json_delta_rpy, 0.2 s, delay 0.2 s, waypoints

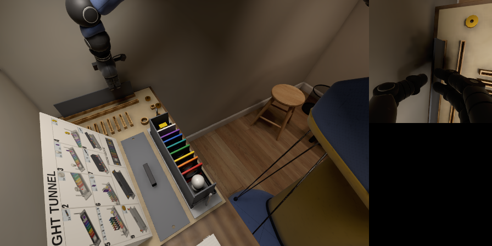R 802 -612 141, 15 -35 -93, -35 86 -38, 10, tips 0 -17 176, 15 15 178, -15 16 178. Base. Camera 549 94 663, -9 -62 -78, -99 13 1

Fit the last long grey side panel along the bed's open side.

{"arm": {"position": {"x": 17.6, "y": 7.6, "z": -0.2}, "thumb": {"thumb_x": 0.0, "thumb_y": -0.2, "thumb_z": 0.1}, "index": {"index_x": 0.0, "index_y": 0.4, "index_z": 0.0}, "middle": {"middle_x": 0.0, "middle_y": 0.0, "middle_z": -0.1}}, "base": {"forward": 0.1, "left": 0.1, "turn_left": 0.0}}
